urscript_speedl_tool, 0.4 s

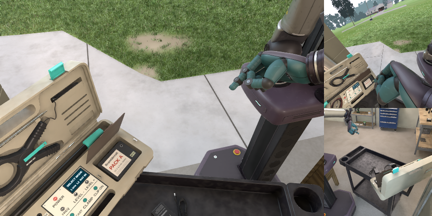R 159 347 396, -78 60 -18, -13 13 98, 0, tips 24 47 82, 17 54 126, 6 44 75, -10 40 71, -23 38 64. Camera 1667, 0 72 70, 100 0 0

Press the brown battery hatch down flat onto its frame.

speedl(in_tool([0.024, 0.028, 0.078, 0.06, -0.10, -0.20]), a=5)
rq_move(255)
set_thumb([-0.003, -0.003, -0.004])
set_index([0.000, -0.011, -0.005])
set_middle([0.000, 0.000, 0.000])
set_ring([0.000, 0.001, -0.008])
set_little([0.000, 0.001, -0.006])
